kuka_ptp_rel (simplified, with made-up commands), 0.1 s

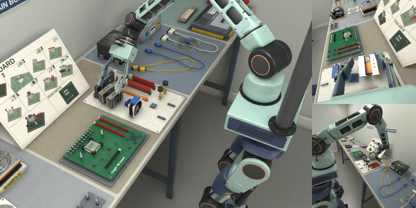R joints 21 55 23 86 35 51 61, 599 144 105, 3 71 -70, 100 -5 0, 78. Torso joints 425. Base. Camera -66 1013 1008, 34 -65 -68, -88 -47 2

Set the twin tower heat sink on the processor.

PTP_REL {A1 1.02, A2 0.20, A3 0.41, A4 0.72, A5 1.14, A6 -0.85, A7 -0.71}
